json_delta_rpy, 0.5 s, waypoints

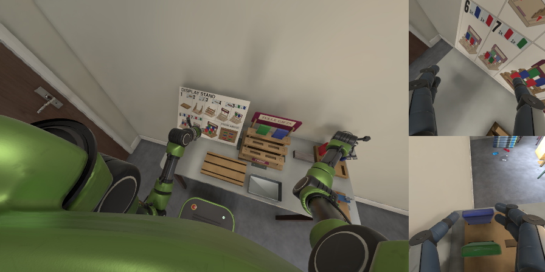R 660 -674 99, -1 -74 -67, -100 1 0, 63, tips 0 -41 145, 12 40 147, -12 40 146. L 501 228 112, 47 33 -82, 57 -82 0, 126, tips 0 75 145, 12 -74 147, -12 -74 147. Base. Camera 99 19 808, 49 16 -86, 30 -95 0

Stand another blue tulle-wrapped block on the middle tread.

{"right": {"position": {"x": 0.2, "y": -1.8, "z": -13.8}, "rotation": {"roll": 0.0, "pitch": -0.1, "yaw": 0.1}, "thumb": {"thumb_x": 0.0, "thumb_y": -0.2, "thumb_z": 0.0}, "index": {"index_x": 0.0, "index_y": -0.1, "index_z": -0.1}, "middle": {"middle_x": 0.0, "middle_y": -0.5, "middle_z": 0.1}}, "left": {"position": {"x": 0.0, "y": -0.1, "z": 0.0}, "rotation": {"roll": -0.3, "pitch": 0.4, "yaw": 0.3}}, "base": {"forward": -0.1, "left": 0.2, "turn_left": 0.0}}
